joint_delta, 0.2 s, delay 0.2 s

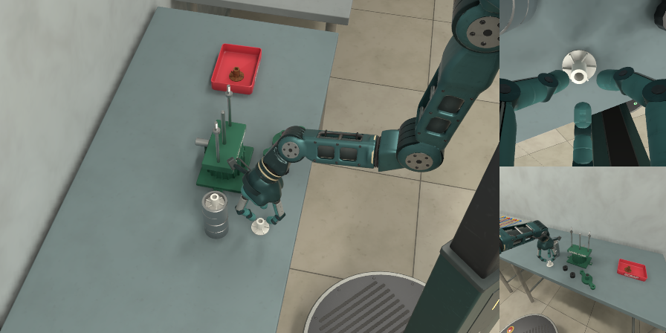R joints -41 0 82 27 -50 135, 316 257 63, 0 0 -100, -27 -96 0, 32, tips 0 -24 152, 21 12 152, -21 12 152. Torso joints 833. Base. Camera -369 773 1363, 50 -35 -79, -57 -82 0

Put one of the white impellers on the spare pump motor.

R498506487510503489499t500500500i500500500m499500500 B500500500
